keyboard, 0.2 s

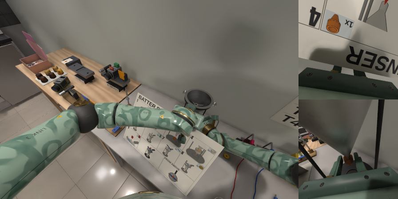R 259 600 439, -40 17 90, 91 -1 41, 34. L 188 444 330, 44 65 62, -83 3 56, 28. Base. Head 0 47. Camera 1536, 0 73 68, 100 0 0

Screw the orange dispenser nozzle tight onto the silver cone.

R> s1 e11
